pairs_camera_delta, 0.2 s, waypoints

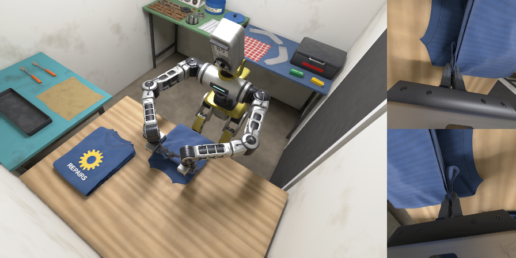R -192 116 1130, -1 50 87, -56 72 -41, 4. L -27 213 1075, 0 50 87, 56 -72 42, 5. Base. Camera 1841, 8 -59 -80

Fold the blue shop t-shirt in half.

R: position x=-1 y=+5 z=+4 rotation rx=+0.8 ry=+0.6 rz=-0.4 grip=-4 | L: position x=-2 y=+5 z=+4 rotation rx=+1.3 ry=+0.7 rz=-0.4 grip=+2 | base forward=+0 left=+0 turn_left=+0.0
